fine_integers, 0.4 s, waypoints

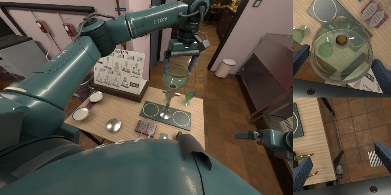R 363 -328 243, 34 1 -94, 1 -100 -1, 110. L 516 31 391, 0 1 -100, -49 87 1, 110. Base. Head 20 49. Camera 103 27 641, 62 23 -75, 35 -94 0
36309,-32753,24320,-30846,-160,-5463,11000,51635,3149,39115,7907,-30386,-97,10969,0,0,0,3559,8504

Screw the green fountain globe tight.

36309,-32753,24320,-30845,-160,-5463,11000,51692,3166,39202,19809,-24412,16,11000,-2,0,0,3558,8501
